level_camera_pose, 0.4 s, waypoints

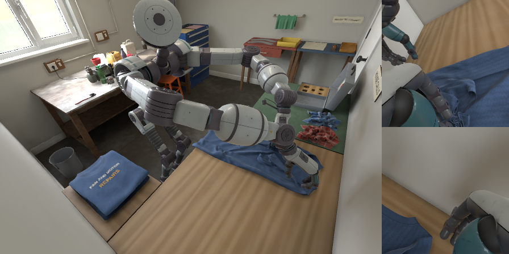R 404 693 455, 1 100 1, 80 0 -60, 40, tips 21 28 153, 30 88 155, 6 89 155. L 406 728 711, -1 100 0, 23 1 97, 0, tips 21 -50 151, 29 -70 153, 6 -70 153. Base. Camera 797, -5 63 77, 100 8 0
R601673364501600501580500440040t500500500i500500500m500500500 L601682428499600500523501597000t500500500i500500500m500500500 B500500500

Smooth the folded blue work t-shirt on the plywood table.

R600673362501600501580500440040t500501500 L601682425500600500518500598000t501493498i500505498m500501500
